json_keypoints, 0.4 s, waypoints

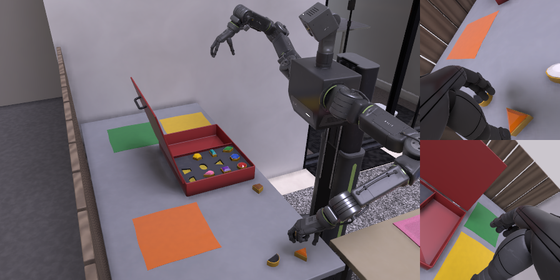R 352 -379 439, 0 0 -100, 100 0 0, 81, tips 13 -10 103, 18 89 104, 3 89 105, -11 90 102, -24 88 86. L 355 496 77, -1 0 -100, -85 52 0, 50, tips 12 -8 105, 20 -70 105, 6 -70 105, -8 -33 56, -18 -33 50. Base. Camera 861 1223 951, -22 -83 -51, -96 27 -2
{"right": {"points": [352.4, -379.5, 558.6, 301.9, -379.5, 438.7, 402.5, -379.4, 438.5], "thumb": [12.5, -10.3, 103.3], "index": [17.8, 89.0, 104.3], "middle": [3.3, 89.5, 105.3], "ring": [-10.5, 89.9, 102.2], "little": [-23.7, 87.8, 85.8]}, "left": {"points": [355.7, 495.9, 197.5, 325.3, 514.0, 77.6, 384.9, 477.6, 77.3], "thumb": [12.2, -8.0, 104.8], "index": [20.0, -70.5, 105.2], "middle": [5.7, -70.3, 105.0], "ring": [-8.5, -33.4, 55.5], "little": [-17.6, -33.0, 49.8]}, "base": [0.0, 0.0, 0.000]}

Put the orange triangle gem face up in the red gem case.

{"right": {"points": [352.4, -379.4, 558.6, 302.0, -379.3, 438.7, 402.6, -379.3, 438.5]}, "left": {"points": [356.5, 493.7, 138.4, 323.8, 507.9, 18.6, 388.7, 481.9, 18.2], "thumb": [12.3, -7.8, 104.8], "index": [19.9, -70.2, 105.2], "middle": [5.6, -70.4, 105.0], "ring": [-8.5, -33.5, 54.9], "little": [-18.2, -33.0, 49.3]}}
